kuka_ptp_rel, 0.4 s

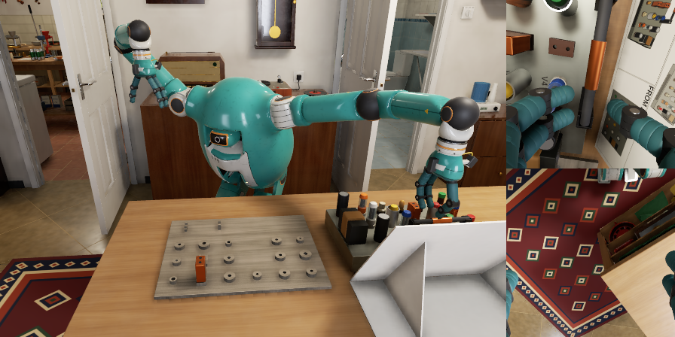R joints 23 134 47 118 -34 96 148, 301 -218 314, 0 0 -100, 0 100 0, 126, tips 0 -75 146, 12 74 147, -12 74 147. L joints 114 105 -91 40 -75 99 0, 380 741 175, 1 -2 -100, 77 64 -1, 29, tips 0 23 145, 12 -22 146, -12 -22 147. Torso joints 376. Base. Camera 1225 681 610, -81 -41 -41, -46 89 0

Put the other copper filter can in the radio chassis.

L: PTP_REL {A1 0.55, A2 0.21, A3 3.36, A4 18.37, A5 -0.14, A6 -1.94, A7 34.58}
L: GRIP(28.9)
